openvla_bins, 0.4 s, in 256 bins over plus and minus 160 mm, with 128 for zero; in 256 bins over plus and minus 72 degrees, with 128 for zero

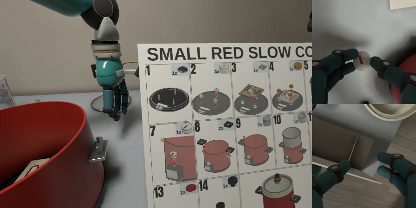R 326 -164 239, 0 88 48, 86 -25 45, 40, tips 0 -29 145, 12 27 147, -12 28 146. L -107 24 344, 1 88 48, -5 48 -88, 18, tips 0 17 144, 12 -16 145, -12 -20 146. Base. Head -8 29. Camera 273, 0 -88 -48

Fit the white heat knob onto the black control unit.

128 128 128 128 128 128 81 128 128 128 128 128 128 128 128 128 118 108 103 128 59 92 5 128 123 125 128 132 126 128 131 126 128 128 128 128 128
